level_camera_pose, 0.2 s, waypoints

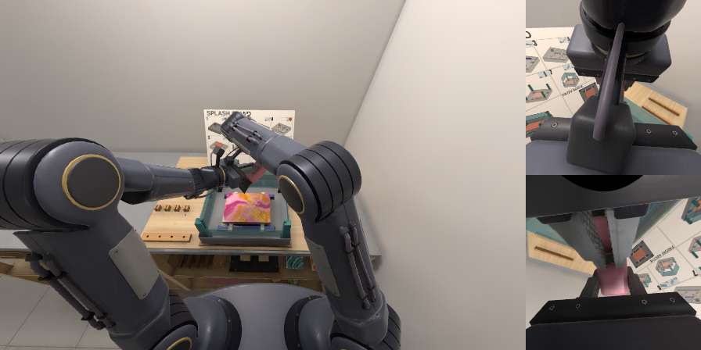R 10 464 498, 38 88 30, -62 -1 79, 44. L -38 451 459, 73 31 60, 63 0 -77, 10. Base. Head 0 47. Camera 730, 0 73 68, 100 0 0
R502616374538588530438499579044 L490613365573531560563500423010 B500500500 E500500

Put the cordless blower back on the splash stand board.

R502616374537588530438499579034 L492612366573531560564500423000
